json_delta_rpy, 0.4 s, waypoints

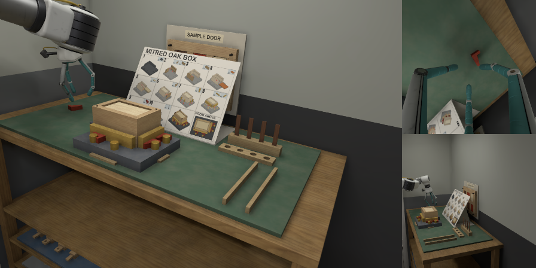R 650 40 91, 23 7 -97, 95 21 24, 63, tips 0 -38 199, 33 19 200, -33 19 200. Base. Camera -173 -931 456, 82 42 -39, 48 -87 8

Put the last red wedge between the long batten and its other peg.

{"arm": {"position": {"x": 21.3, "y": 49.2, "z": -24.8}, "rotation": {"roll": 7.5, "pitch": 9.3, "yaw": 1.8}, "grip": 0.38, "thumb": {"thumb_x": 0.0, "thumb_y": -2.0, "thumb_z": 0.0}, "index": {"index_x": 2.0, "index_y": 1.0, "index_z": 0.0}, "middle": {"middle_x": -1.0, "middle_y": 1.0, "middle_z": 0.0}}, "base": {"forward": 0.1, "left": -0.6, "turn_left": 0.0}}
